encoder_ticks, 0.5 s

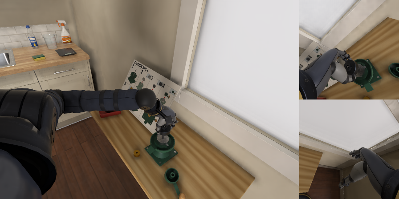R joints 112 12 -73 83 -107 102 -112, 547 18 549, 0 0 -100, 100 0 0, 96, tips 15 -12 123, 21 106 124, 4 106 125, -13 107 122, -28 104 102. L joints -15 60 7 121 35 -70 43, 443 430 163, 0 3 -100, -95 -30 -1, 49, tips 15 -13 124, 24 -76 125, 6 -77 126, -10 -43 56, -22 -42 51. Torso joints 869. Camera 195 12 661, 30 75 -59, 94 -34 5
3323,2180,1221,2996,836,3208,771,96,15,-12,123,21,106,124,4,106,125,-13,107,122,-28,104,102,1882,2735,2133,3425,2445,1251,2538,49,15,-13,124,24,-76,125,6,-77,126,-10,-43,56,-22,-42,51,869

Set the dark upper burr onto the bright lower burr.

3322,2181,1221,2999,836,3208,772,96,15,-12,123,21,106,124,4,106,125,-13,107,122,-28,104,102,1879,2695,2075,3377,2380,1315,2539,34,15,-34,121,23,-66,123,6,-66,123,-10,-43,56,-21,-42,51,869
